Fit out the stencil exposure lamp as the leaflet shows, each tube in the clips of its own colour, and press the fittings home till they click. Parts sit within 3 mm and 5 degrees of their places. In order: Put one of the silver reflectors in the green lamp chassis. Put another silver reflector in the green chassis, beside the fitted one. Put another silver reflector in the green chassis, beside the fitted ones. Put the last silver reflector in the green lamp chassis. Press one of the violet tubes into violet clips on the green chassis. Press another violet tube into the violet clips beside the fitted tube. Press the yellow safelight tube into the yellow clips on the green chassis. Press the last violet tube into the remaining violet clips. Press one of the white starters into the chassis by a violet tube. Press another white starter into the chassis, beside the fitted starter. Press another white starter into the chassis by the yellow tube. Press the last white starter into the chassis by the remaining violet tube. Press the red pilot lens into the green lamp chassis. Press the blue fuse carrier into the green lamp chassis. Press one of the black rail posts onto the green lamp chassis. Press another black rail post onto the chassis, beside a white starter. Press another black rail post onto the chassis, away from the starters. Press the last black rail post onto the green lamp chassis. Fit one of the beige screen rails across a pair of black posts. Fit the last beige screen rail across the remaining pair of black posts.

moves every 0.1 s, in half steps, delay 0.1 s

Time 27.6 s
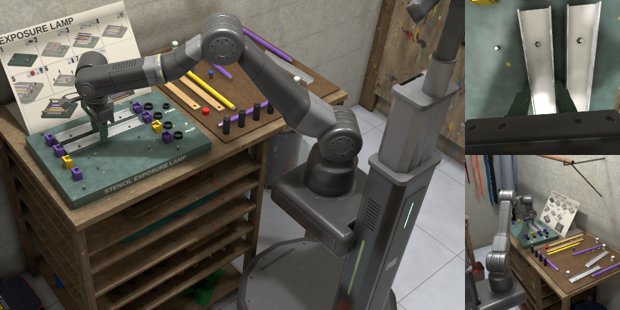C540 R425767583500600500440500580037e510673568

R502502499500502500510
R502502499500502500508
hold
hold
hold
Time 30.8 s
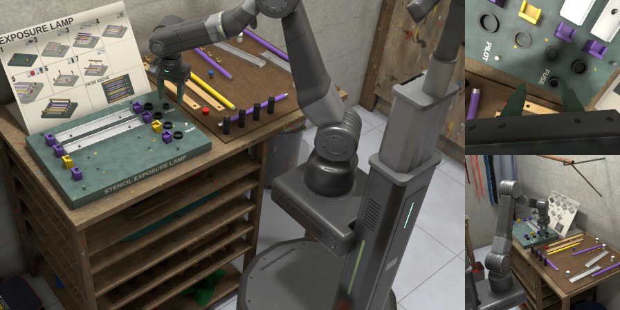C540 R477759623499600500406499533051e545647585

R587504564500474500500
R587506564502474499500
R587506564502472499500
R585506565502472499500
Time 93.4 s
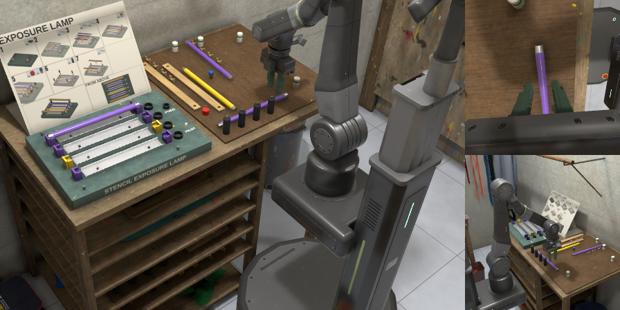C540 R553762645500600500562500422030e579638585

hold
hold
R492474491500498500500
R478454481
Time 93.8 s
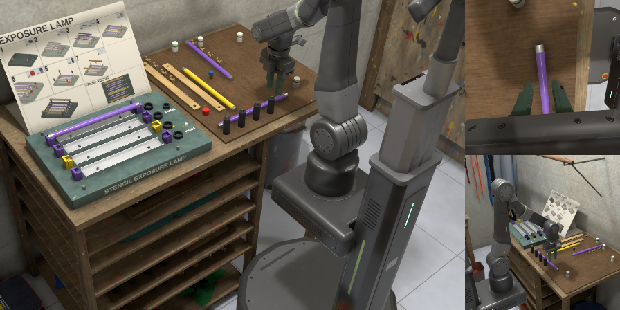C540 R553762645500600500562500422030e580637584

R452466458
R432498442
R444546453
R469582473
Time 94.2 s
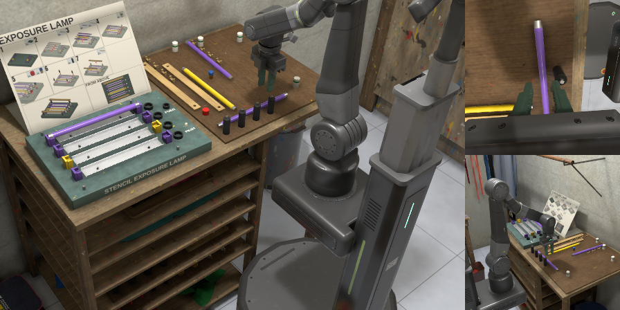C540 R542758636500600501563501422030e578637580

R488586489498500501500
R498566497
R502536499
hold
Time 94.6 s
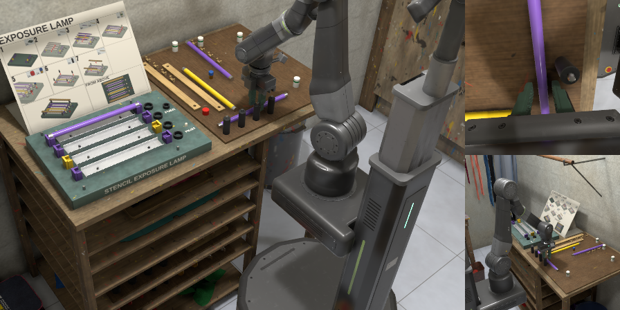C540 R539774634500600500563500422030e568640589

hold
R502498499500500500470
R500500500
R500500500
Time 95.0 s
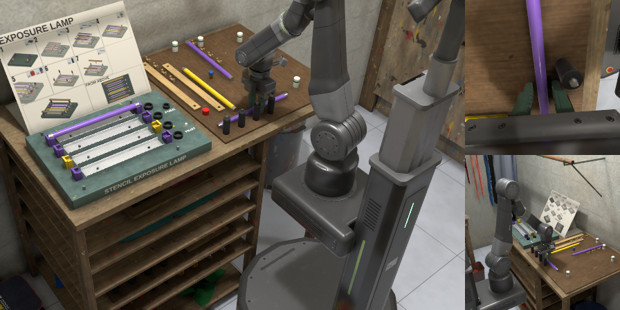C540 R539774634500600500563500422030e568640589

hold
hold
hold
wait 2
R499474498
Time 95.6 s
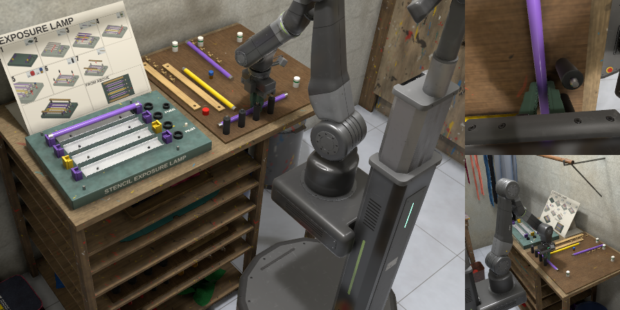C540 R539775634500600500563500422015e568640589

R496446498
R486422493
R470414484
R447422476
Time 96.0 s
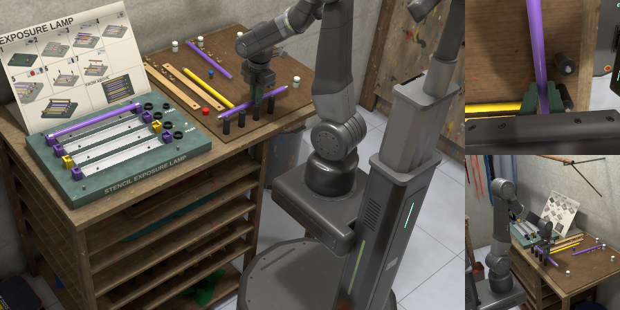C540 R536762633500600500563500422015e578637580

R428440469
R415464464498502501500
R410484460498502501500
R406496458
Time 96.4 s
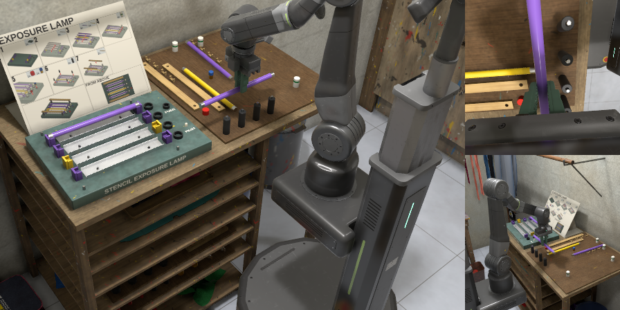C540 R520750625500600500562500422015e576637577

R406500458
R404500459
R404500459498502501500
R406502458
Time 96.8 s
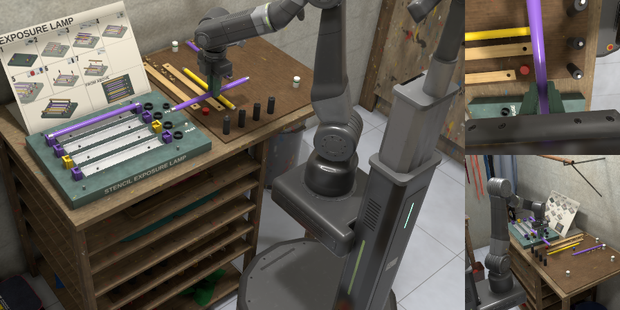C540 R500750616501600500562500422015e564640578

R406502458
R407500459
R407500459
R407500459499502503500
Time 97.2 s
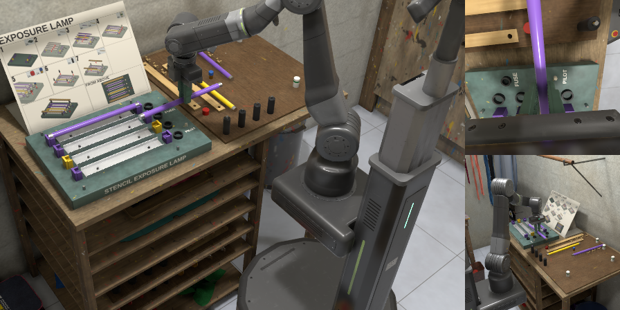C540 R479750607501600500562499421015e550644577

R406500458
R409500458
R407500459500500500500
R407498459500502500500
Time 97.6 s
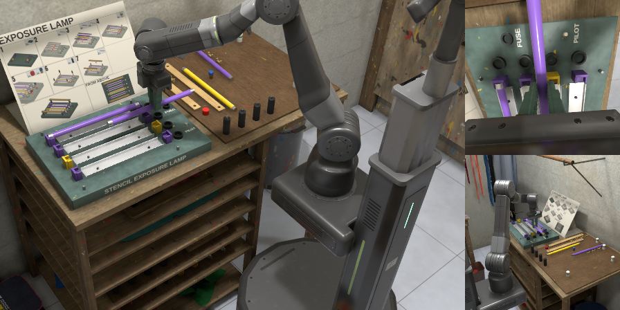C540 R458751598500600500561500421015e535652574

R409500458
R411508459
R415516461
R438528472
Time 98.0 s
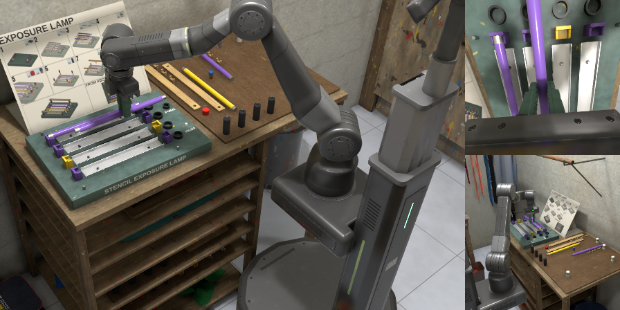C540 R437752589501600500560500420015e520663570

R463534484
R486522493
hold
hold
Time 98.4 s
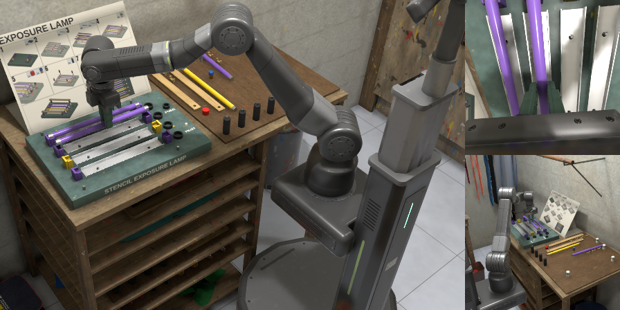C540 R430758586500600500560500420015e515667569

hold
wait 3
R504496499
hold
hold
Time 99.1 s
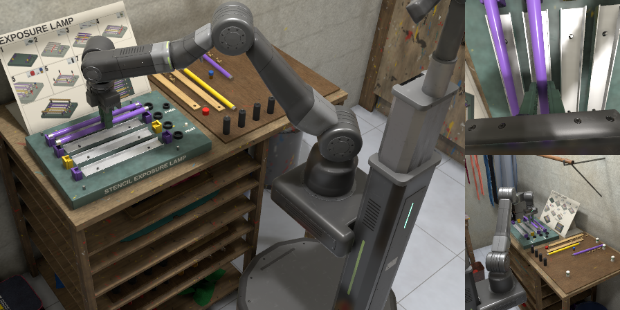C540 R430757586500600500560500420015e516667569

R503498501
hold
R503500501499502503500
R498504501498502504500
R499508503498502504500
R501512502
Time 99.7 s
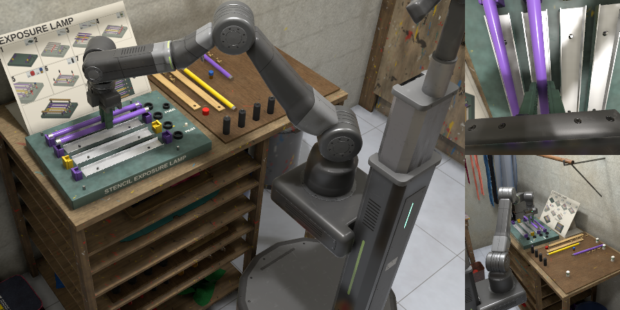C540 R430758586499600499559500420015e516667570

R504508502498500501500
R507504503
R507504503502500499500
R506510501503500498500
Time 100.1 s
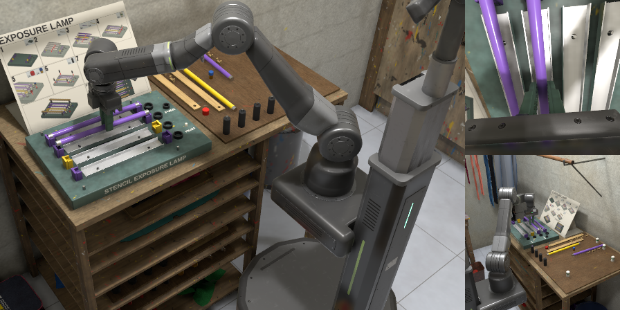C540 R430760586498600498559500419015e515667570

R503516501502500496500
R503520501
R502518499
R502518499
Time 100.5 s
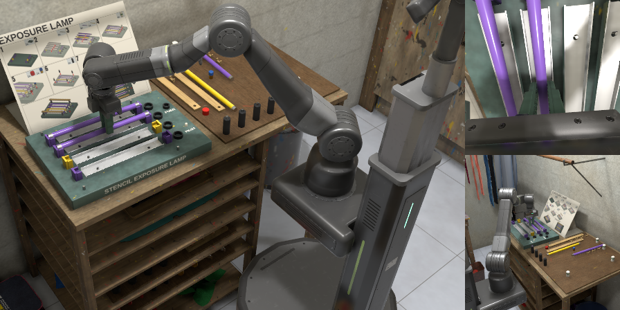C540 R430763586500600500559500420015e514669570

R502520499
hold
R503512501
R503500501
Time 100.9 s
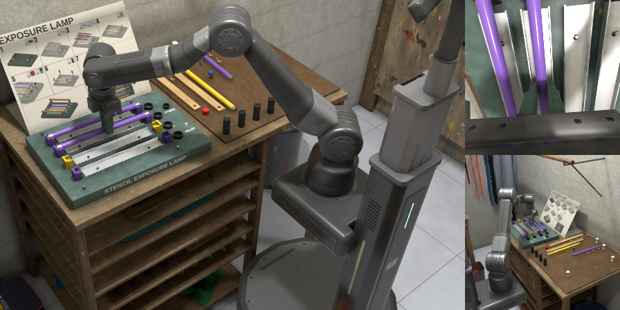C540 R430763586500600500559500420015e514669570

R503492501
hold
R504492499
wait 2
R503496501
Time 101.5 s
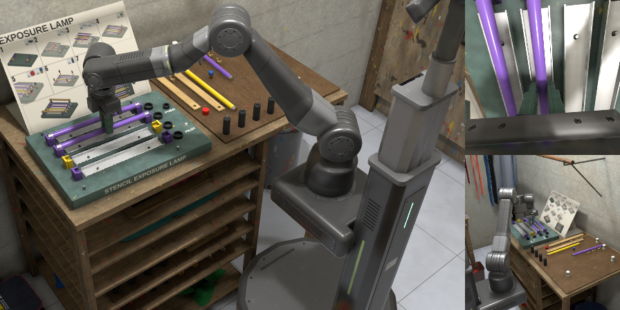C540 R430763586500600500559500420015e514668570

hold
hold
hold
R503498501
hold
hold
hold
R503498501500500500512
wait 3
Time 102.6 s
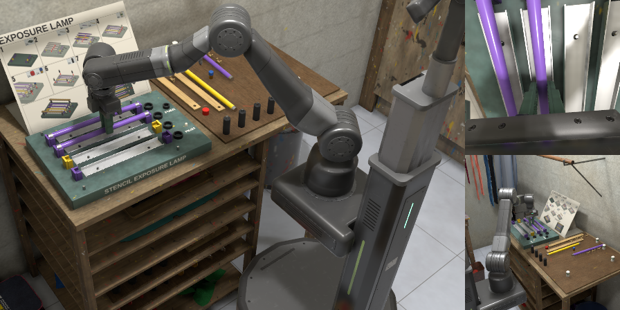C540 R430763586500600500559500420027e514668570

hold
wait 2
R504494499
R511474505500504500500
R522456511500508500500
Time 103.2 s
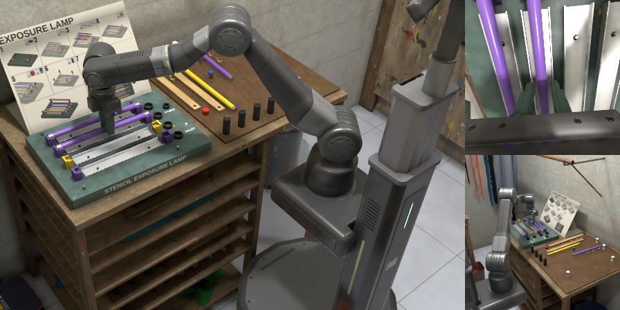C540 R430761587500600500559500419027e515667570

R542462527500520500500
R561480541500530500490
R571490548500536500500
R574494549500536500500
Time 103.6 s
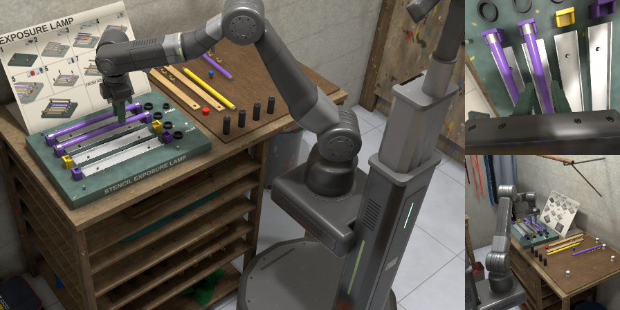C540 R442756595500600500541500409027e524659573

R573496547502536499500
R571496548502536499500
R571496548500536500500
R573498547500538500500
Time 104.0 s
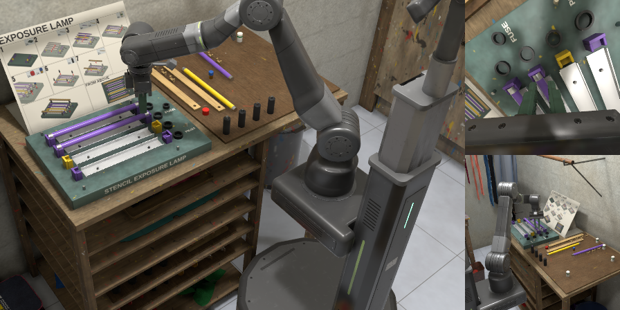C540 R457755605500600500515500401017e534652578

R573498547500538500500
R571498548500536500500
R571498548500536500500
R571498548501536497500
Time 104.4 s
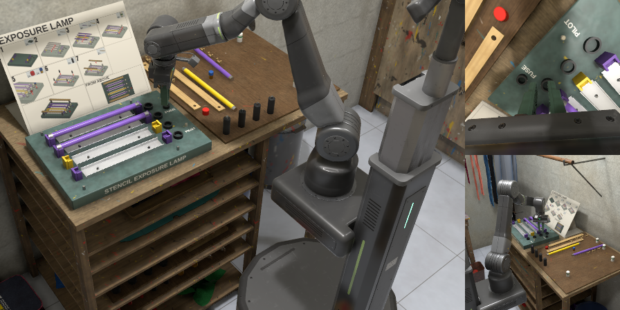C540 R473755616499600500486500401017e544647581

R571498548502536499500
R573500547500536500500
R573500547500536500500
R571500548500536500500
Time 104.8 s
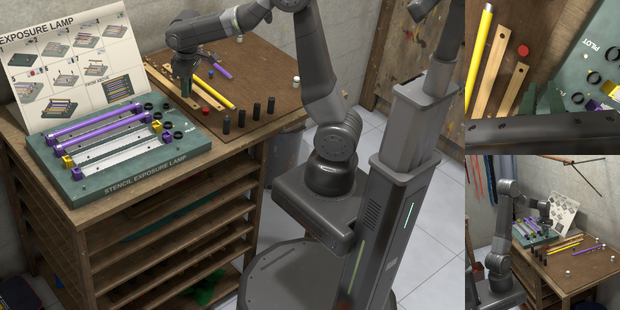C540 R488755626499600500460500409017e552644584

R571502548502536499500
R571504548502536499500
R571510548500536500500
R569516545500536500500
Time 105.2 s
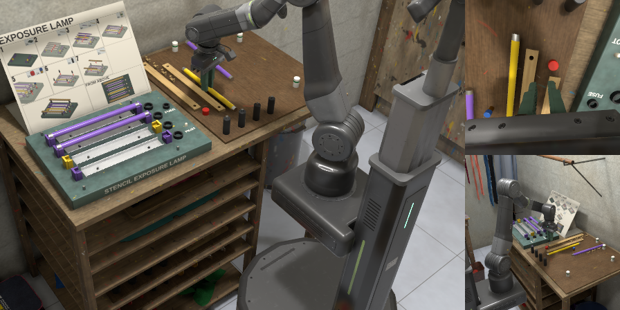C540 R506757638499600500433499425017e559642588

R557524538500534500500
R544530528502528499500
R523520516502516499500
R508506504
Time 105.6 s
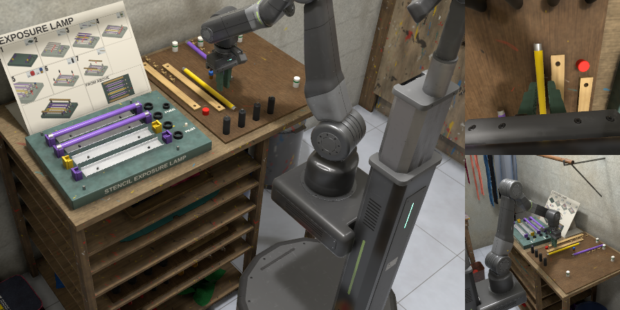C540 R513762644500600500422500438017e560643591

hold
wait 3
R501500497
hold
hold
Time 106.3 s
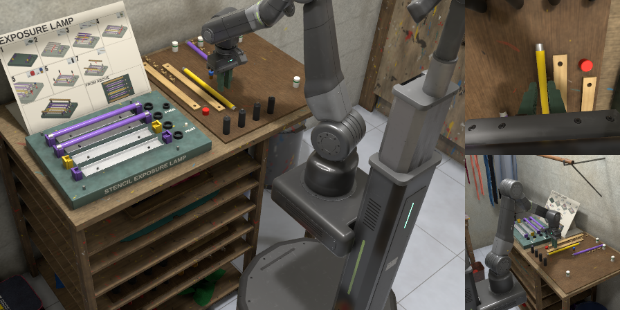C540 R513762643500600500422500437017e560643591

hold
R490504514
R477510530
R465516548499502498500
R457520558
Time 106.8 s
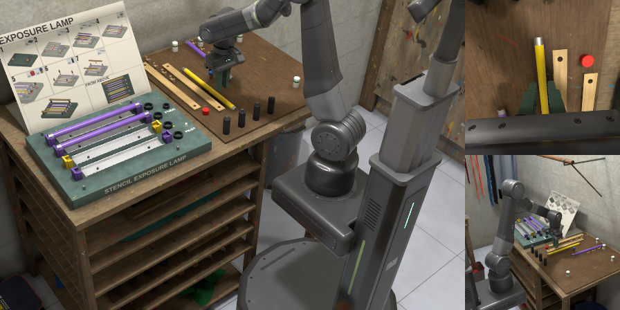C540 R509764648500600500422500438017e554646596

R458530555
R464536546
R480536528
R496534508
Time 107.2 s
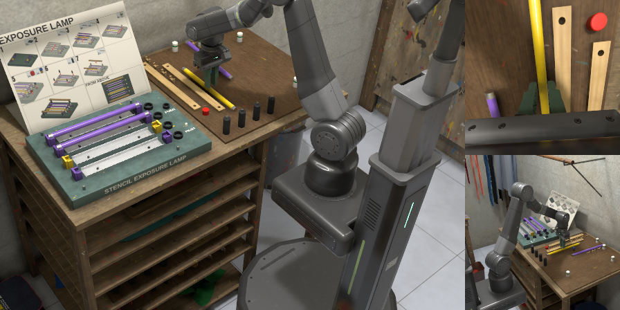C540 R500772660501600500421500438017e545653605

R502520499
hold
hold
R502498499500502500483
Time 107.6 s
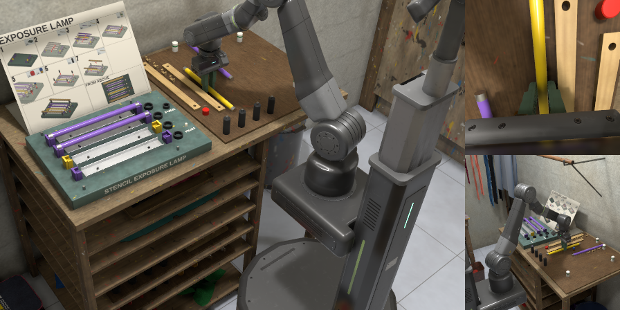C540 R500775660501600500421500438017e544654606

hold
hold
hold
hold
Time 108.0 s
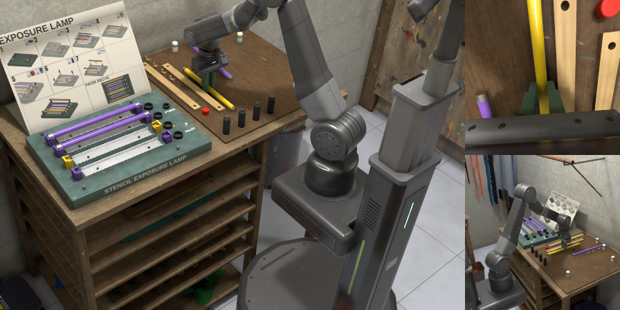C540 R500775660501600500421500439015e544654606

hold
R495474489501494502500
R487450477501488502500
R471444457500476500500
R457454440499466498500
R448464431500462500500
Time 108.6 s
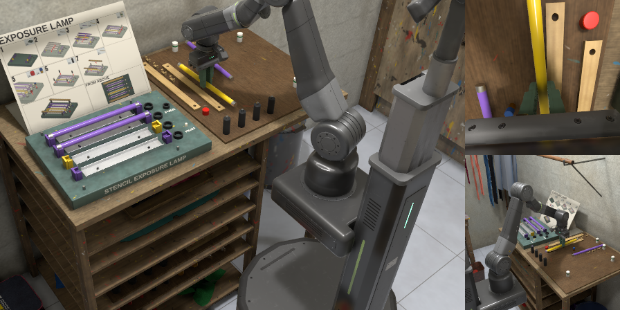C540 R494764651501600500433501426016e546650598

R449470428498462501500
R448474427498464501500
R447478425500464500500
R446482423500462500500
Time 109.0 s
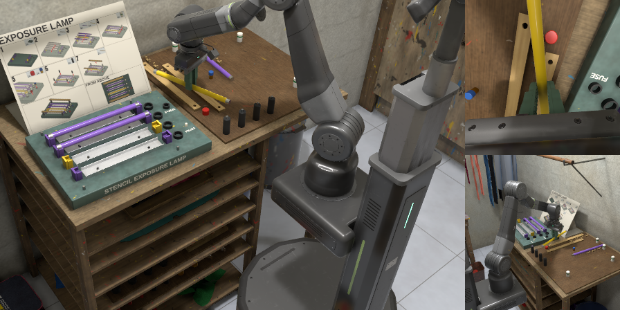C540 R482759635501600500456501410015e544649590

R447484425498462501500
R447484425498462501500
R447484425500462500500
R447484425500462500500
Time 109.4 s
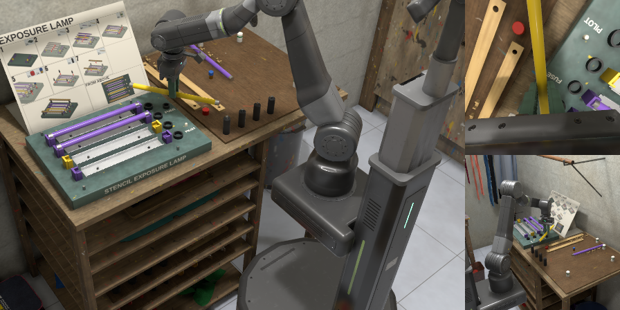C540 R471756621501600500480500402015e541649583

R447484425498462501500
R447482425499462503500
R447484425501462502500
R447486425500462500500
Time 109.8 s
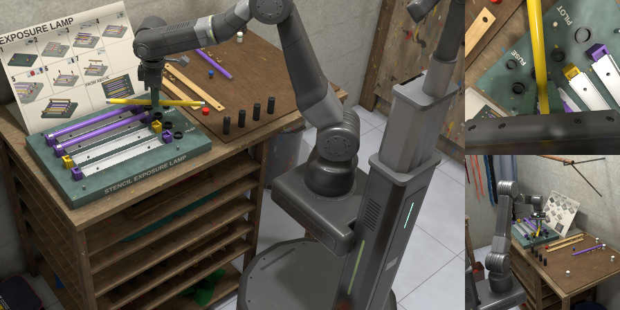C540 R459753604500600501509501400015e536651576

R447488425498462501500
R447490425498464501500
R447494425500464500500
R447502425500462500500
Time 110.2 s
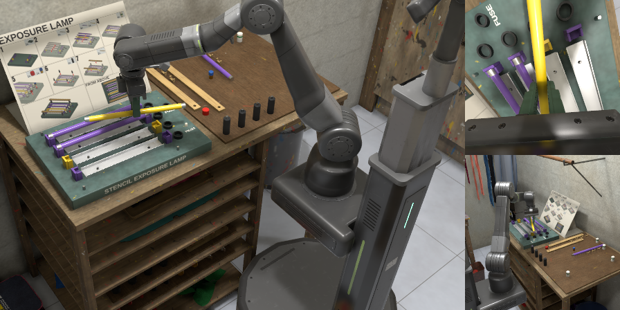C540 R447750588500600501537501407015e529656569

R450510430498464501500
R463526445498472501500
R476538465500482500500
R490526485501492502500
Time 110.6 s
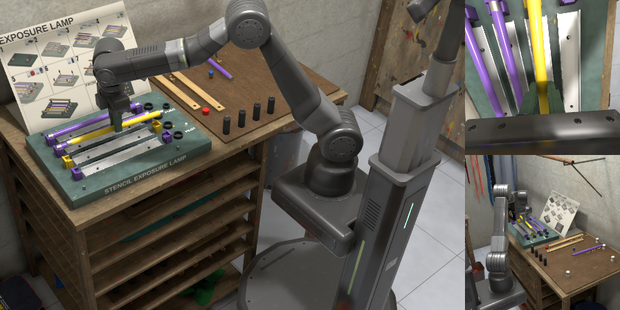C540 R436756573501600501559500419015e521662564

R499508496
R503498501498500501500
R503498501
hold
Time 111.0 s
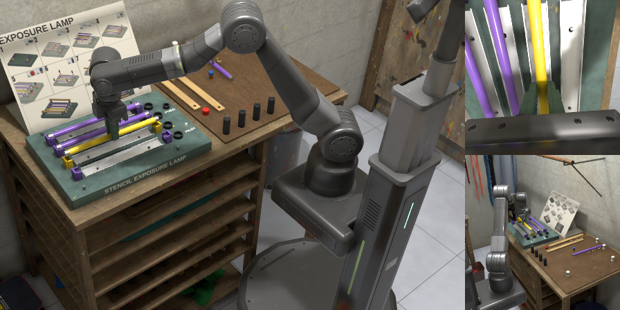C540 R436757573500600500560500420015e521662563

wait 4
R503496501
hold
R503498501
hold
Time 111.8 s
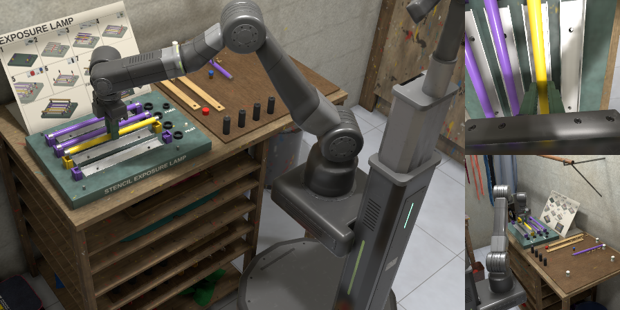C540 R436757573500600500560500420015e521662563

R503502501
R500506500499500503500
R498510501498500504500
R500510500498500504500
R503508501
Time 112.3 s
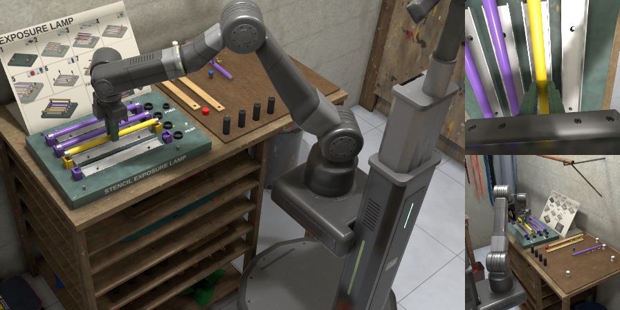C540 R436759573498600499560500420015e521662564

R507504503
R507504503502500499500
R504510502502500496500
R503516501504500495500
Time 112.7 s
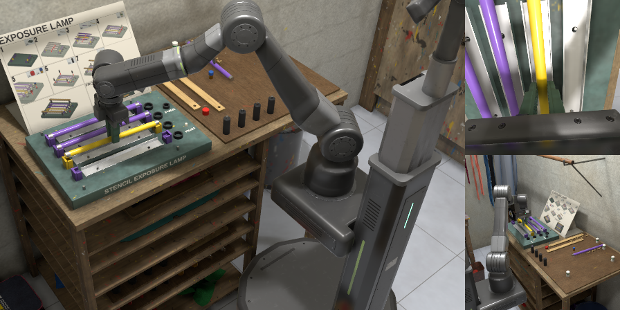C540 R436761573499600500560501420015e520663564

R503520501
R502518499
R502520499
R502522499
